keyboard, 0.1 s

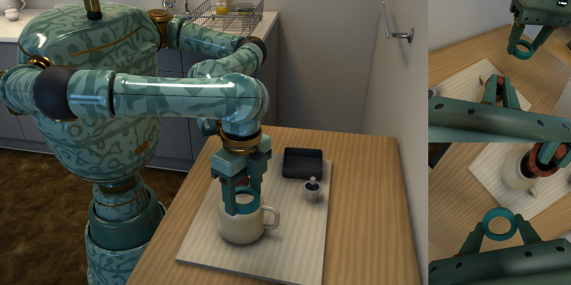R 24 486 559, 0 100 1, 70 -1 71, 61. L 25 479 685, 31 57 -76, -92 0 -38, 12. Base. Camera 699, -3 54 84, 100 6 0

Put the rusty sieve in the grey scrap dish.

R> x13 L> d12 f2 w17 q1 x12
